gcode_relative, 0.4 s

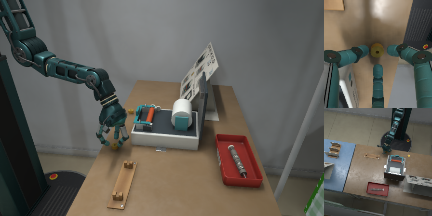R 455 -81 819, -6 3 -100, -90 44 6, 36, tips 0 -26 152, 23 13 153, -23 13 153. Base. Camera 712 -728 1353, -11 86 -50, 99 14 2

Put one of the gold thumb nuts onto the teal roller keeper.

G91 G1 X0.1 Y0.0 Z-16.3 A0.0 B0.0 C0.0 S35.5
